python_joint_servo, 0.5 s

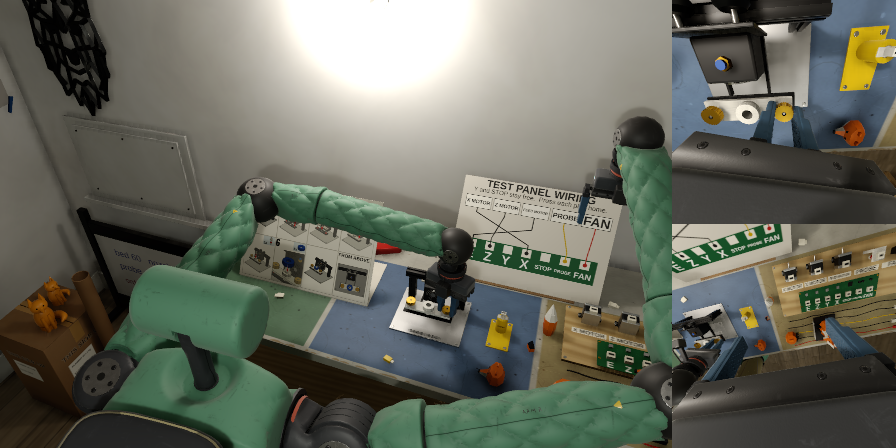R joints 149 73 -122 84 -77 116 -163, 638 -717 364, 0 0 -100, -12 -99 0, 110. L joints 107 -9 -94 89 106 -84 74, 560 -389 93, 1 0 -100, -40 -92 0, 23. Torso joints 507. Base. Camera -412 -417 1078, 76 25 -60, 27 -96 -5
right.servo_j([2.603, 1.271, -2.125, 1.474, -1.340, 2.031, -2.848])
right.gripper.move(0.110)
left.servo_j([1.870, -0.165, -1.634, 1.554, 1.854, -1.462, 1.283])
left.gripper.move(0.023)
torso.move(0.507)
base.move(0.000, 0.000, 0.000)

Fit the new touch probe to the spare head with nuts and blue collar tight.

right.servo_j([2.603, 1.272, -2.125, 1.475, -1.341, 2.031, -2.848])
left.servo_j([1.800, -0.164, -1.571, 1.554, 1.785, -1.532, 0.250])
left.gripper.move(0.013)
